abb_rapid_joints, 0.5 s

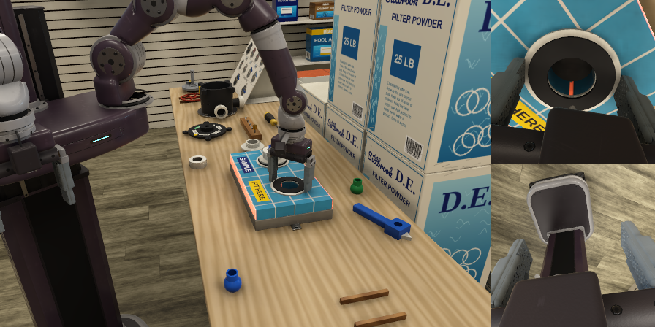R joints -13 7 15 129 0 30 13, 327 -126 1081, 0 0 -100, 0 -100 0, 94. L joints 44 43 30 84 0 23 57, 353 467 896, -1 -1 -100, 98 19 -1, 94. Torso joints 807. Base. Camera 926 -247 1399, -65 62 -44, 70 71 -3
T_ROB_R: MoveAbsJ [-13.2,6.9,14.5,129.1,-0.1,29.6,13.3], vmax, fine, tool0;
T_ROB_R: g_MoveTo 94.0;
T_ROB_L: MoveAbsJ [43.6,43.0,30.4,84.5,0.0,22.6,57.3], vmax, fine, tool0;
T_ROB_L: g_MoveTo 94.0;
Set_torso [807.1];
Set_base [0.0,0.0,0.0];

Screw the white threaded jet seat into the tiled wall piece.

T_ROB_R: MoveAbsJ [-13.3,6.8,14.5,129.2,-0.1,29.5,13.4], vmax, fine, tool0;
T_ROB_L: MoveAbsJ [48.3,34.6,29.6,90.2,0.2,26.1,64.9], vmax, fine, tool0;
Set_base [0.0,-0.1,0.0];
